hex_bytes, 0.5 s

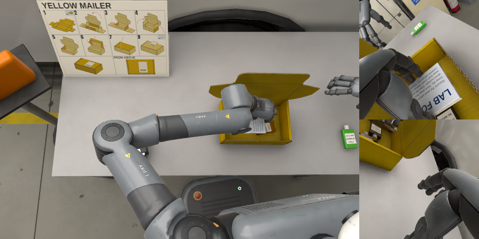R 588 890 312, -3 99 11, -86 -8 50, 96, tips 17 -13 122, 29 106 123, 6 107 125, -18 107 121. L 276 910 243, 3 100 5, -100 3 -2, 69, tips 15 0 123, 27 -86 125, 6 -86 125, -16 -81 121. Base. Camera 1014, 1 97 25, 100 -1 0

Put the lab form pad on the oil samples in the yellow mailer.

8008008008008008000008008008008008008008008008008008008007EF798B1580A88F8336F280785B7FD8007CA8018007D97FE80380D800800800800
